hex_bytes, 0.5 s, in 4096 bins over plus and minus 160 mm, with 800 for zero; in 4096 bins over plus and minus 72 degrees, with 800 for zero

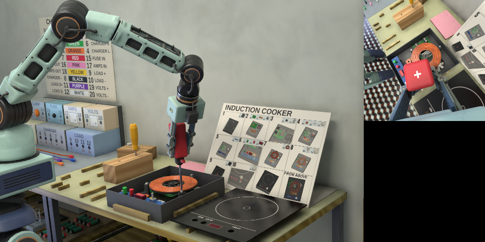R -36 424 1551, -19 91 37, 89 0 46, 41. Base. Camera 613, -1 21 98, 100 7 0

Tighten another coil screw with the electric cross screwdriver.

7C17FA88E7FF7EC800CC4800800800
